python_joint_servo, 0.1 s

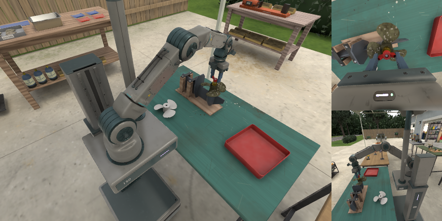R joints -88 50 9 62 -8 68 -162, 27 656 1001, 1 1 -100, 98 -18 1, 49. Torso joints 556. Base. Camera 495 -120 1590, -55 45 -71, 64 76 -1
arm.servo_j([-1.543, 0.879, 0.162, 1.082, -0.145, 1.179, -2.829])
arm.gripper.move(0.049)
torso.move(0.556)
base.move(0.000, 0.000, 0.000)

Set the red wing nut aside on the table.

arm.servo_j([-1.542, 0.868, 0.165, 1.075, -0.144, 1.200, -2.829])
arm.gripper.move(0.044)
